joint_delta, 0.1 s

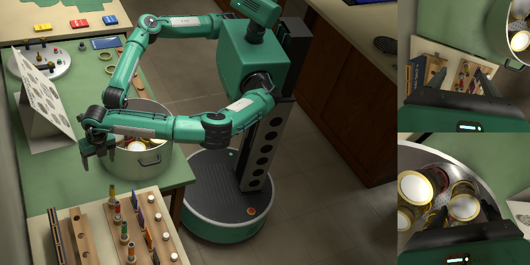R joints 98 -9 -111 60 -72 75 166, 630 155 139, 0 0 -100, 98 -17 0, 83. L joints 116 43 -121 71 112 -84 -49, 702 394 266, 0 -1 -100, -94 -33 1, 82. Torso joints 587. Base. Camera 698 1337 1392, -24 -66 -71, -97 22 12

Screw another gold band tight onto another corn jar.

R494501514498486510317500 B500500500
